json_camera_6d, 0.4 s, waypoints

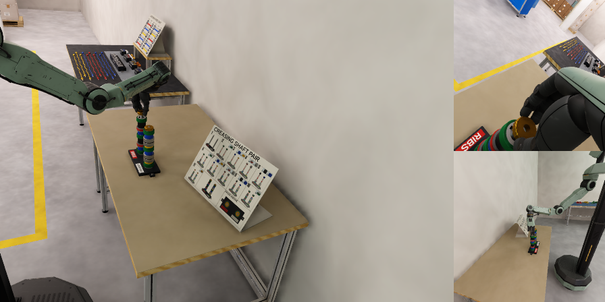R -414 -198 1585, -13 85 51, -69 -45 57, 32, tips 19 28 149, 31 78 150, 8 79 149, -13 52 67. Base. Camera 947, 13 -85 -51
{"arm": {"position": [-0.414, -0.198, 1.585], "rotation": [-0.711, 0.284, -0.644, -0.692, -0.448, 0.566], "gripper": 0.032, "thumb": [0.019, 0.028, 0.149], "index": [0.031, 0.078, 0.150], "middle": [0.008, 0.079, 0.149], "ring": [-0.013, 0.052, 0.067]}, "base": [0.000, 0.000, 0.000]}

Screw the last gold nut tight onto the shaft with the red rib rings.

{"arm": {"position": [-0.416, -0.191, 1.589], "rotation": [-0.709, 0.281, -0.646, -0.693, -0.447, 0.566], "gripper": 0.017, "thumb": [0.021, 0.045, 0.145], "index": [0.029, 0.069, 0.147], "middle": [0.007, 0.073, 0.147], "ring": [-0.013, 0.052, 0.067]}, "base": [0.000, 0.000, 0.000]}
